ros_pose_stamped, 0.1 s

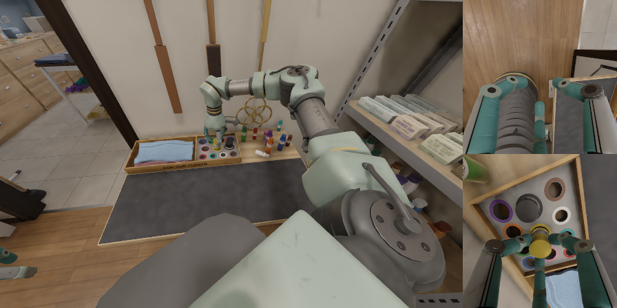R 571 -309 71, 0 0 -100, -20 98 0, 31, tips 0 -23 147, 21 12 146, -21 12 146. L 390 301 145, 18 1 -98, 98 1 18, 48, tips 0 32 147, 27 -16 147, -28 -16 147. Base. Head -36 46. Camera 91 -47 544, 56 -41 -72, -58 -81 0
right_pose: {position: {x: 0.5713, y: -0.3089, z: 0.0711}, orientation: {x: -0.102, y: 0.995, z: 0.001, w: 0.002}}
right_gripper: {position: 0.0309}
right_thumb: {thumb_x: 0.0000, thumb_y: -0.0228, thumb_z: 0.1466}
right_index: {index_x: 0.0206, index_y: 0.0121, index_z: 0.1461}
right_middle: {middle_x: -0.0205, middle_y: 0.0117, middle_z: 0.1463}
left_pose: {position: {x: 0.3896, y: 0.3011, z: 0.1447}, orientation: {x: 0.701, y: 0.708, z: 0.065, w: 0.062}}
left_gripper: {position: 0.0479}
left_thumb: {thumb_x: 0.0000, thumb_y: 0.0317, thumb_z: 0.1466}
left_index: {index_x: 0.0274, index_y: -0.0157, index_z: 0.1469}
left_middle: {middle_x: -0.0280, middle_y: -0.0164, middle_z: 0.1471}
base: {forward: 0.0000, left: 0.0000, turn_left: 0.000}
head: {pan: -0.621, tilt: 0.800}

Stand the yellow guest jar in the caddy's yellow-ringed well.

right_pose: {position: {x: 0.5711, y: -0.3090, z: 0.0682}, orientation: {x: -0.102, y: 0.995, z: 0.002, w: 0.002}}
right_gripper: {position: 0.0161}
right_thumb: {thumb_x: 0.0000, thumb_y: -0.0165, thumb_z: 0.1444}
right_index: {index_x: 0.0139, index_y: 0.0085, index_z: 0.1432}
right_middle: {middle_x: -0.0124, middle_y: 0.0073, middle_z: 0.1434}
left_pose: {position: {x: 0.3897, y: 0.3010, z: 0.1446}, orientation: {x: 0.701, y: 0.708, z: 0.065, w: 0.062}}
left_gripper: {position: 0.0480}
left_thumb: {thumb_x: 0.0000, thumb_y: 0.0319, thumb_z: 0.1466}
left_index: {index_x: 0.0274, index_y: -0.0155, index_z: 0.1470}
left_middle: {middle_x: -0.0272, middle_y: -0.0158, middle_z: 0.1470}
base: {forward: -0.0001, left: -0.0001, turn_left: 0.001}
